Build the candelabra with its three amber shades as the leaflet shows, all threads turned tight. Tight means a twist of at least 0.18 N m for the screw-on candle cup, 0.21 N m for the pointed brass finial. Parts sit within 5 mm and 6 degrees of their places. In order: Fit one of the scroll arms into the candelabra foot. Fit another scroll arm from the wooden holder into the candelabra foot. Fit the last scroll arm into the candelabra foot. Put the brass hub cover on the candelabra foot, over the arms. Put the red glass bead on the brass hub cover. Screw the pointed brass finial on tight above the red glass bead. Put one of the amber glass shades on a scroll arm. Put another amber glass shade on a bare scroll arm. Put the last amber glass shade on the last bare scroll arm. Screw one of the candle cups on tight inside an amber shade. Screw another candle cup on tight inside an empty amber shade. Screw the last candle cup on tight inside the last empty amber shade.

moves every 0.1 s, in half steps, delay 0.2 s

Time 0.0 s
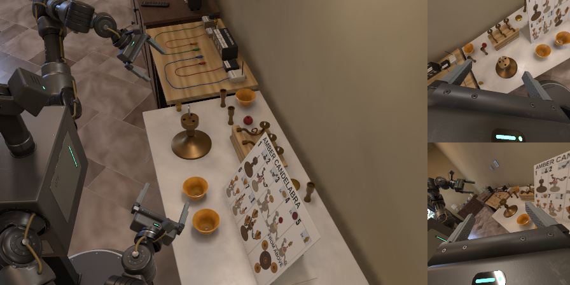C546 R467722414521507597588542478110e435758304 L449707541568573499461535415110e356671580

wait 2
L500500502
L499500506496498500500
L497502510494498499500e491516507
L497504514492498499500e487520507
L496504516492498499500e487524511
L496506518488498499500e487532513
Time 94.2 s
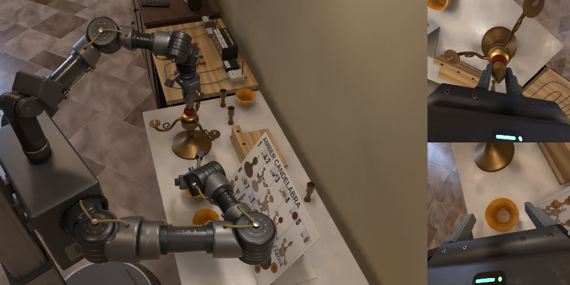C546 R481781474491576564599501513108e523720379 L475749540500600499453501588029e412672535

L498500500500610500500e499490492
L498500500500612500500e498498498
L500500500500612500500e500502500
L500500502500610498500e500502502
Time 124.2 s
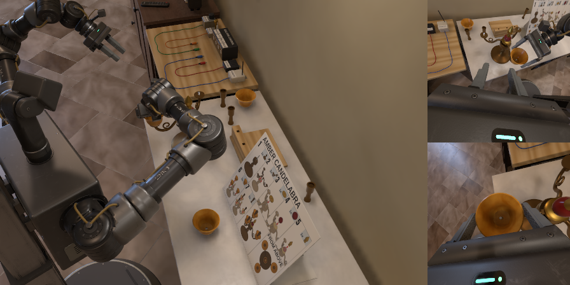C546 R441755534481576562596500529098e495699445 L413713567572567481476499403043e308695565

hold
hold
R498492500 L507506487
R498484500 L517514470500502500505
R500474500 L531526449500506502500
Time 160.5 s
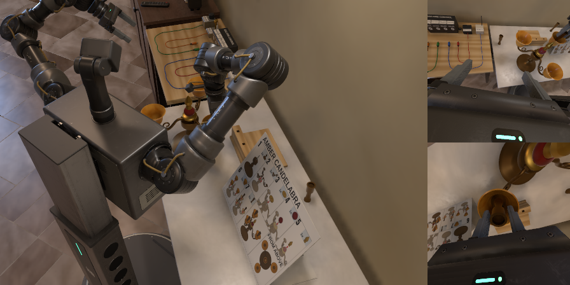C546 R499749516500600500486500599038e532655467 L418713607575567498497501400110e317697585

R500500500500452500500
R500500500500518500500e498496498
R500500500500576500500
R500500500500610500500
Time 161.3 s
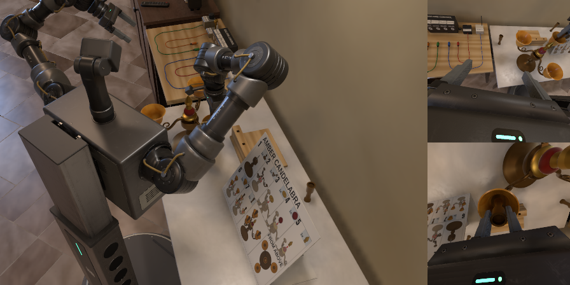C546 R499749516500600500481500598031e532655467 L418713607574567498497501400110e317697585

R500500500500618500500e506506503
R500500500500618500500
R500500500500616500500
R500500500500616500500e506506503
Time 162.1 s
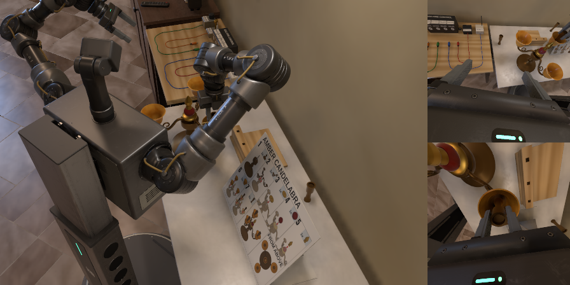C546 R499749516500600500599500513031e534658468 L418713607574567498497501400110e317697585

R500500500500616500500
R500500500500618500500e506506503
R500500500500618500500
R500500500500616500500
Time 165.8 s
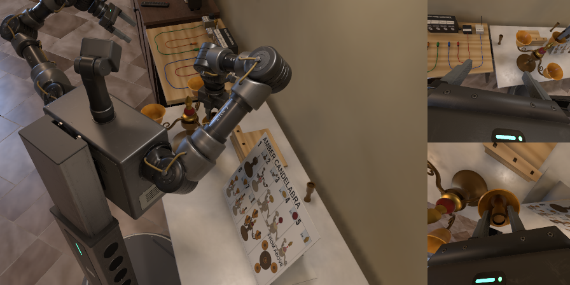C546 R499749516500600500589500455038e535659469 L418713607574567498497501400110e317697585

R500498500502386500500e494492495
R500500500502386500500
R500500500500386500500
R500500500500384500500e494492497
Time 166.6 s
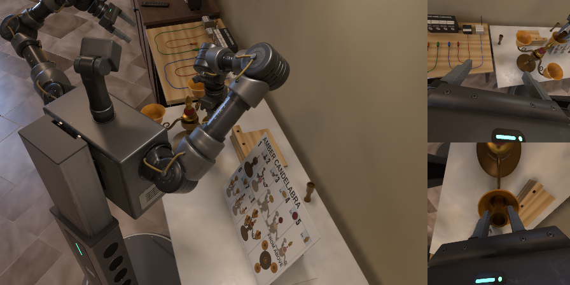C546 R499749516500600500542500591038e533656468 L418713607574567498497501400110e317697585

R500500500500386500500
R500498500500386500500e494492497
R500500498500386500500
R500500498500402500462
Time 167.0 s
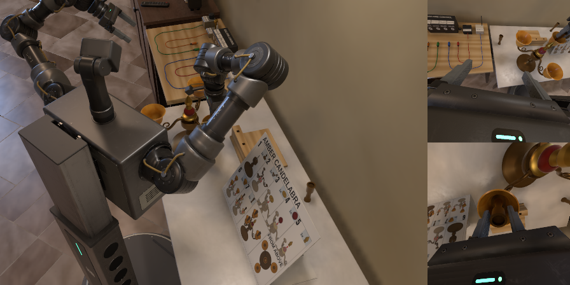C546 R499749516500600500464500593038e532655467 L418713607575567498497501400110e317697585

R500500500500428500500
R500500500500482500500
R500500500500546500500e500498500
R500500500500592500500
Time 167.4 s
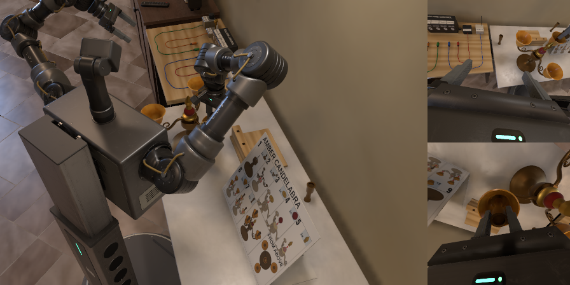C546 R499749516500600500419500559032e531654467 L418713607574567498497501400110e317697585

R500500500500610500500
R500500500500612500500e506506501
R500500500500612500500
R500500500500612500500
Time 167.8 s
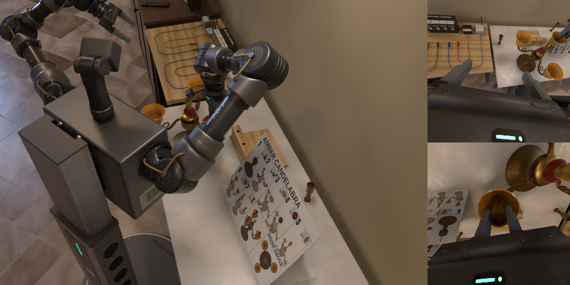C546 R499749516500600500466500594031e532655467 L418713607574567498497501400110e317697585

R500500500500612500500e504504500
R500500500500612500500
R500500500500610500500
R500500498500612500500
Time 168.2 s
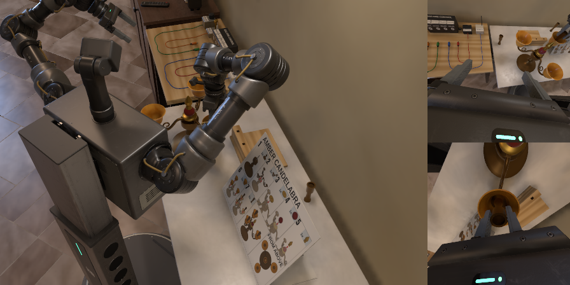C546 R499749516500600500542500591031e533656468 L418713607574567498497501400110e317697585

R500500498500612500500e504504502
R500500498500610500500
R500500498500610500500
R500500498500612500500e504506502
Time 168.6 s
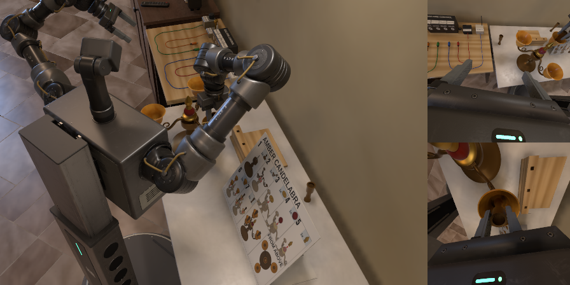C546 R499749516500600500594500535031e534658468 L418713608574567498497501400110e317697585

R500500498500612500500
R500500500500612500500
R500500500500610500500e504506502
R500500500500612500500
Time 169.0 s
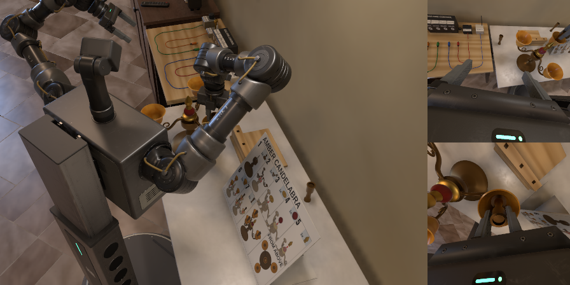C546 R499749516500600500595500468031e535659469 L418713607574567498497501400110e317697585

R498500500500612500500
R498500500500612500500e504506502
R498500500500610500500
R498500500500612500500
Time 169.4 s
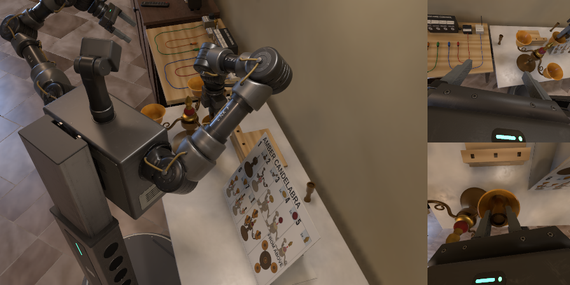C546 R499749516500600500536500407031e536660469 L418713607574567498497501400110e317697585

R498500500500612500500e506508501
R498500500500612502500
R500500500500612500500
R500500500500612500500e504504502
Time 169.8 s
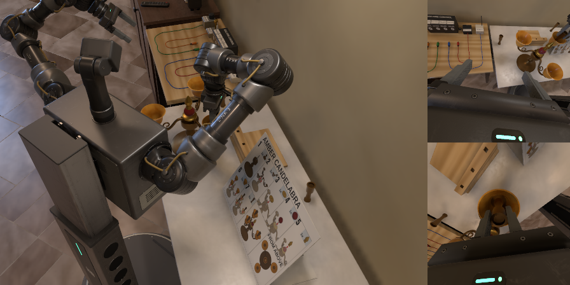C546 R499749516500600500460500408031e537662469 L418713607574567498497501400110e317697585

R500500500500612500500
R500500500500612500500
R500500502500612500500e504506500
R500500502500588500500
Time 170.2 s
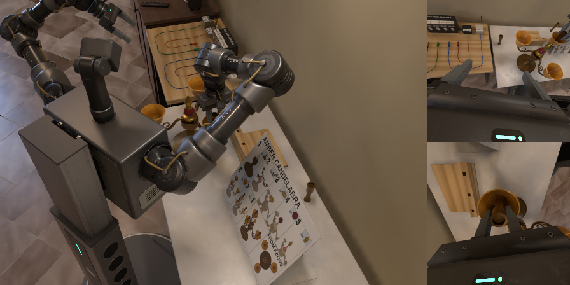C546 R499749516500600500407500463031e538663470 L418713607574567498497501400110e317697585

R500500500500546500500
hold
hold
hold
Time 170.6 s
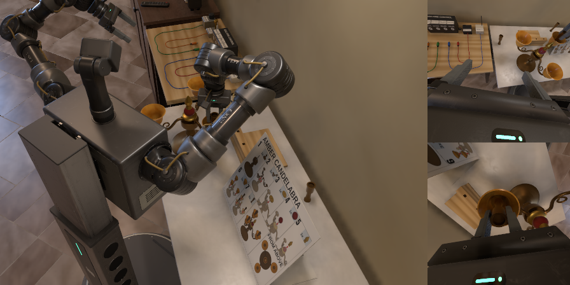C546 R499749516500600500401500512031e539664470 L418713607575567498497501400110e317697585

R500500500500488500510
R500500500500472500507
R500500500500440500500
R500500500500410500500e496492498
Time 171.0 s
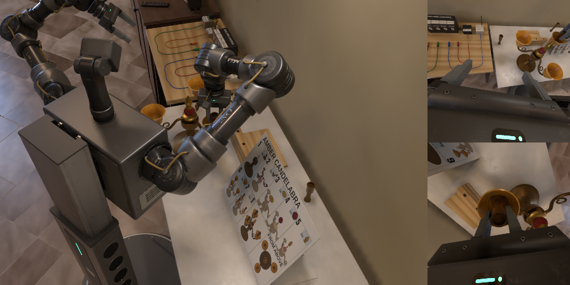C546 R499749516500600500400499510031e539664470 L418713607575567498497501400110e317697585

R500500500500392500500
R500500500500390500500
R500500500500390500500e494492497
R500500500500388500500
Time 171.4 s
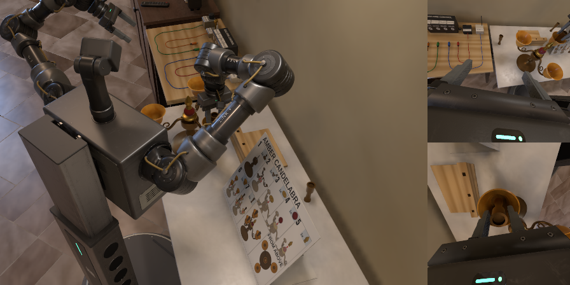C546 R499749516499600500410499456038e538663470 L418713607574567498497501400110e317697585

R500500500500388500500
R500500498500390500500
R500500498502390500500e494490497
R500500500502390500500
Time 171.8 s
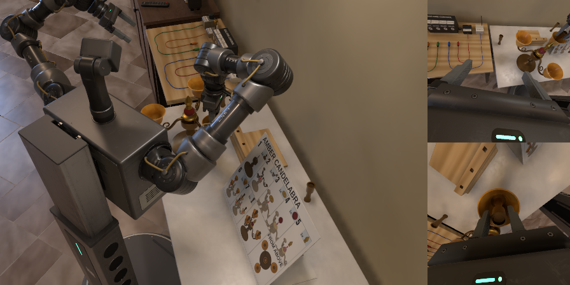C546 R499750516500600499476499403038e537662470 L418713607575567498497501400110e317697585

R500500500500390500500
R500500500500390500500e492492497
R502500500500388500500
R500500500502390500500
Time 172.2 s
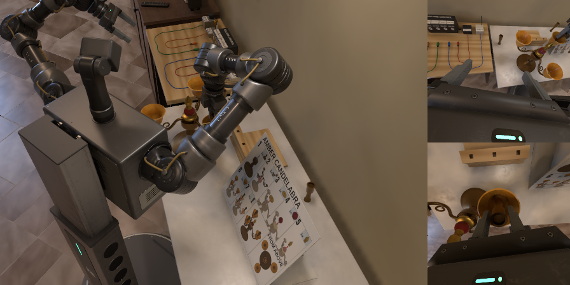C546 R499750516500600499550499414038e536661469 L418713607574567498497501400110e317697585

R500500498502388500500
R500500498500390500500e492490497
R502500500500390498500
R500498500500390500500
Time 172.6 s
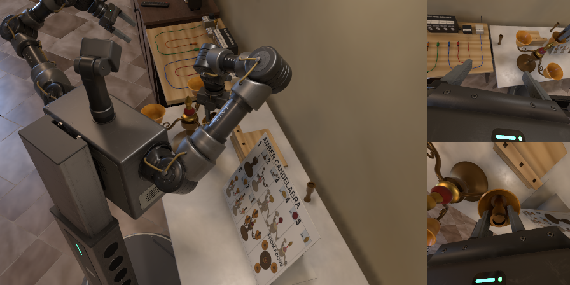C546 R499750516500600500594500465038e535660469 L418713607575567498497501400110e317697585

R500500500500390500500
R500500500500396500462e494492497
R500500500500418500500
R500500500500452500500
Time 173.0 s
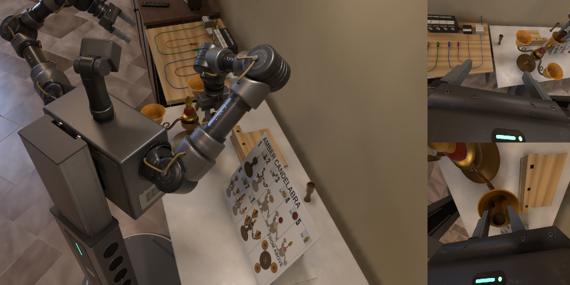C546 R499750516500600500587500549038e534658468 L418713607575567498497501400110e317697585

R500500500500516500500
R500500500500576500500
R500500500500608500500e504504500
R500500500500614500500
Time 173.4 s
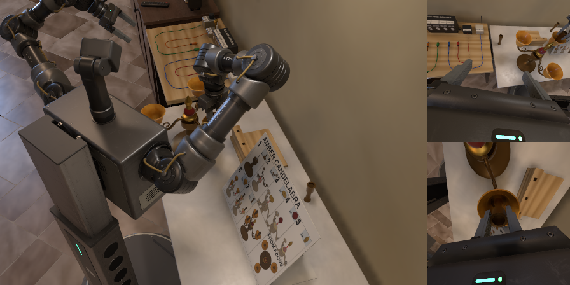C546 R499750516501600500579500561031e534657468 L418713607574567498497501400110e317697585

R500500500500614500500
R500500500500616500500e506506503
R500500500500616500500
R500500500500614500500
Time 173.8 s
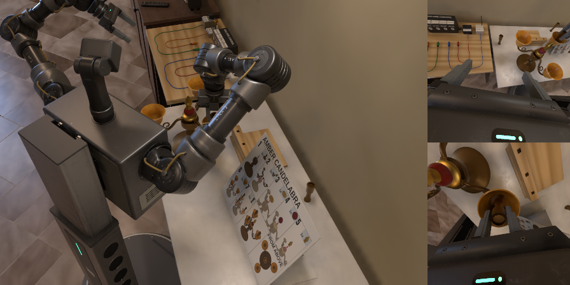C546 R499750516500600500600500497031e535659469 L418713607575567498497501400110e317697585

R500500500500614500500e504506500
R500500500500616500500
R500500500500616500500
R500500500500614500500e506506503
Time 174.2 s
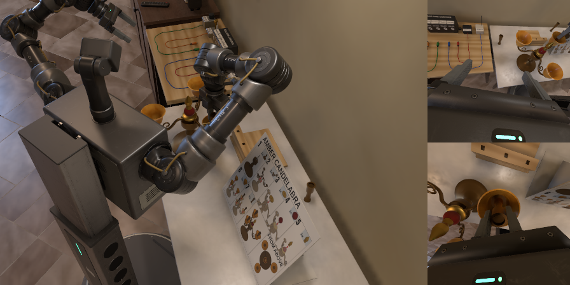C546 R499750516500600500559500420031e536660469 L418713607574567498497501400110e317697585

R500500500500614500500
R500500500500614500500
R500500500500616500500e504506500
R500500500500614500500
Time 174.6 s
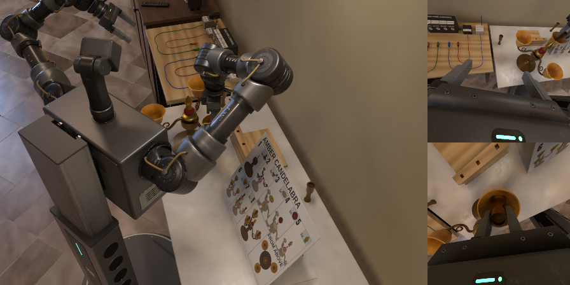C546 R499750516500600500483500401031e537662470 L418713607574567498497501400110e317697585

R500500500500614500500
R500500500500616500500
R500500500500616502500e502504500
R500500498500610502500
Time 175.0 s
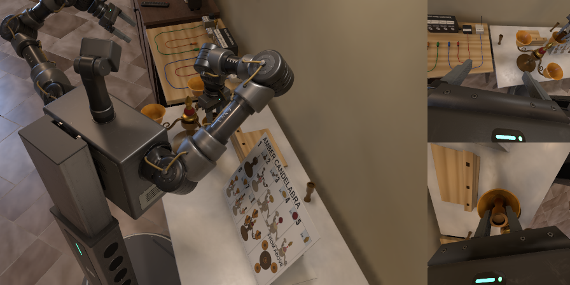C546 R499750516500600500418500442032e538663470 L418713607575567498497501400110e317697585

R500500498500572500500
R500500498500532500500
hold
R500500500
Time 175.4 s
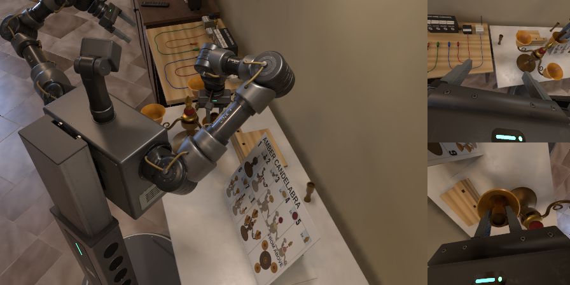C546 R499750516499600501400499500031e539664470 L418713607574567498497501400110e317697585

hold
R500500500500502500513
hold
hold
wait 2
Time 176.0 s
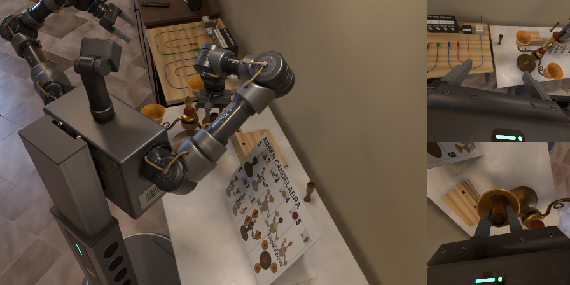C546 R499750516499600500400499501033e539664470 L418713607574567498497501400110e317697585

hold
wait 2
R500492500 L514510499500502500497
R500480500 L532522497500504500494
R502468500 L557538498500506502500e526488517
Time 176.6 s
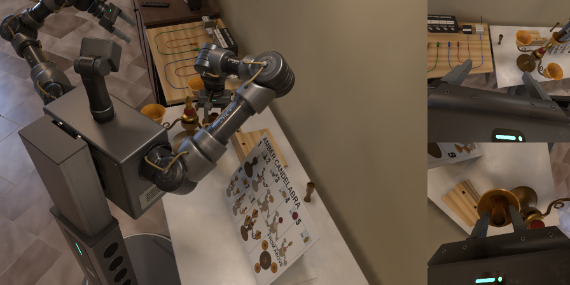C546 R499750516499600500400499501044e539664470 L418713607575567498497501400110e317697585

R502458500500498500500 L575550495500506502494
R504448496498494500500e475454471 L589560495500506502500
R509444495496486500500e467446467 L595566493500508502494
R521454486490464499500e473456471 L597566494500510502500
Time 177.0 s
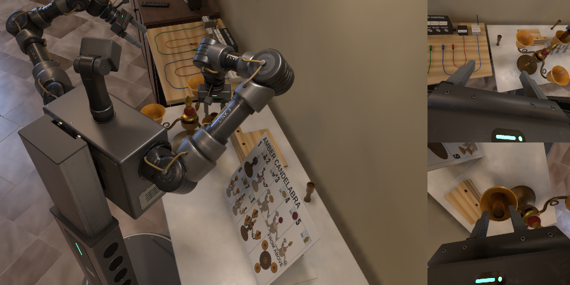C546 R499743516499600500400499500044e538661468 L430721607574568495493501400098e322695588

R538470478486442499500e476464480 L597566496500508502494
R551482473482430494500e473468485 L599568496500508502500
R553484471483426492500e465466488 L601568494502508502494
R551484473483424490500e453458485 L597568494502508502500
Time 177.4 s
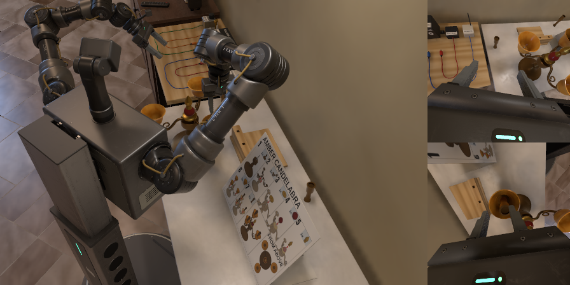C546 R505735513501600493404499472044e532652462 L450735606572569490487500401086e337694595

R551482473485424488500e451456483 L597566496502508502494
R553482473487424485500e460462480 L597566496500508502500
R555482475489424485500e472472477 L599566496502508502494
R557482477492424483500 L599568494502508502500
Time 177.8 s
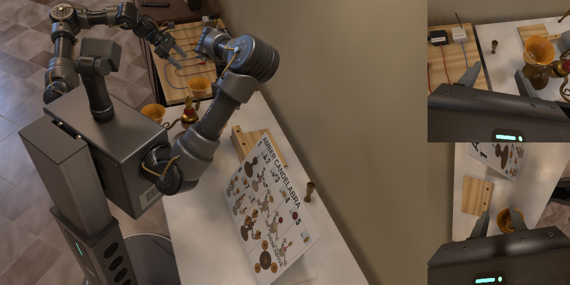C546 R515731507514598486431499428044e524644459 L470749605569571486480500402074e357696602

R555482477492424481500 L599568494502510502494
R552482479496426481500 L595566495500508502500
R552482481498426482500 L593562495502508500494
R552482483500426480500e517494425 L583554496502506500500
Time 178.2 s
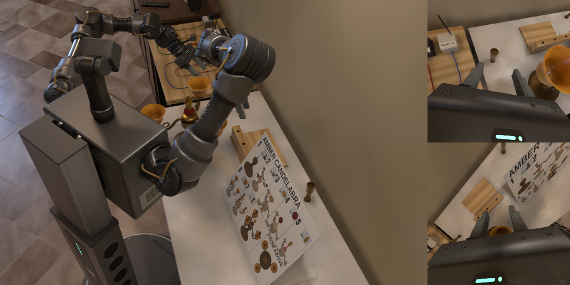C546 R525728503530595491471500404044e520639453 L487761604567572483475500403062e378701604

R550482483502426480500e534508417 L569544497502506500494
R548482485506424480500 L551532497
R548482485508426483500e573548393 L532522499500502500500
R546482486510426483500e582568386 L516512500
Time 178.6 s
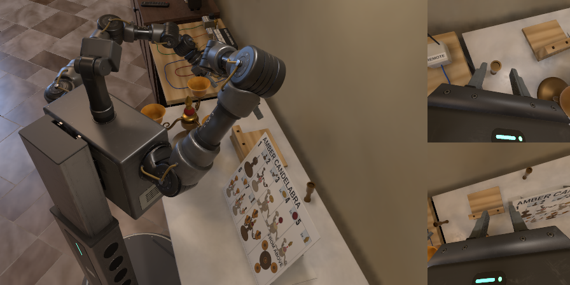C546 R537724499543589513529500404044e524639438 L505773603565573479469500405050e398708602

R544480486512426485500
R542480486513424487500e579612369
R540480484515424487500e573634373 L500498498502500500497
R540482484517424490500e561648388 L500498498502500500497
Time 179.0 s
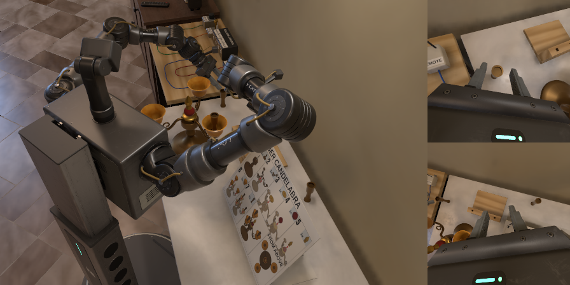C546 R546720497538583541573500432044e540651415 L508775603565573478469500405050e403710600

R540482484519426492500e544644404 L500500500
R538482482519426496500e524624422
R534480481519426496500
R528482483516434498500
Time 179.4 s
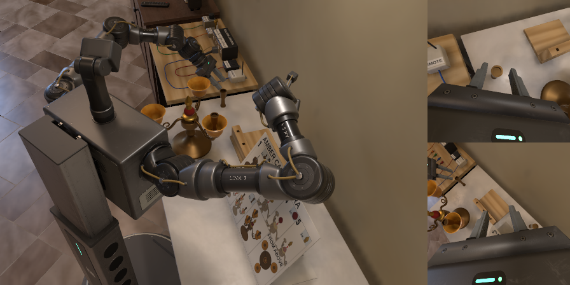C546 R553717494518576563596501472044e552679392 L508775602565573479469501405047e403709600

R521486486514448499500
R511492493508470501500
hold
hold
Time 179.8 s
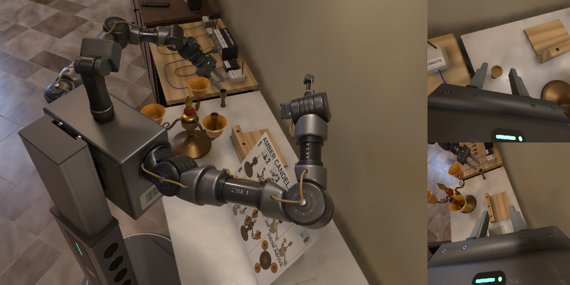C546 R560713490485567573598500519044e554693384 L508775603565573479469501405047e403709600

hold
hold
hold
hold
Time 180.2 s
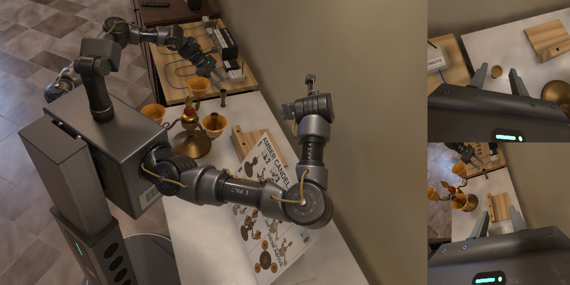C546 R559713490484567573598500521044e554694384 L508775603565573479469501405047e403709600

R500502500
hold
hold
hold
L504514498
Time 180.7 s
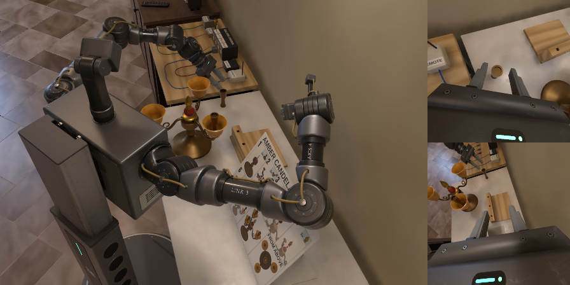C546 R560714490484567573598500521044e554694384 L508775603565573479469501405047e403709600

L510532497498500500500
L515550493
L517558494
L510552497
L504540498500498502460
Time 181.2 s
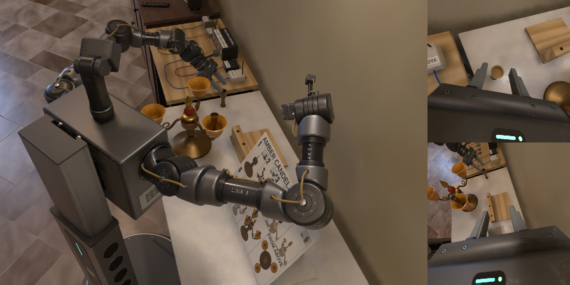C546 R560713490484567573598500521044e554694384 L510781602565573478469500405047e405713600

L500520500500498500460
L500508500500500500460
L500502500500500500468
L500502500
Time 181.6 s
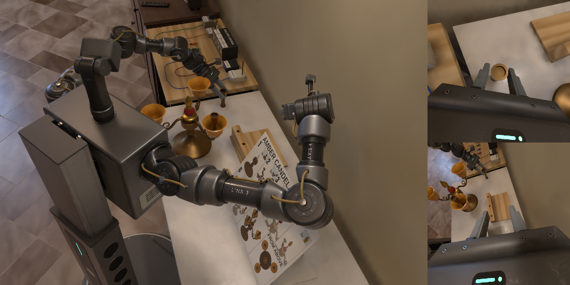C546 R560714490484567573598500521044e554694384 L511789601565573479469500405032e408718599

hold
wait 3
L500484500
L498464500
L496432498500498500500
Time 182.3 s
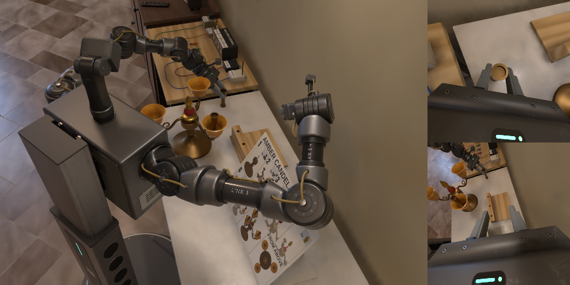C546 R560714490484567573598500521044e554694384 L511789601565573479469500405031e408719599

L493410491500494500500
L489390487500490500500e474428503
L485388484500490500500e470426501
L484386482500488500500e468428499
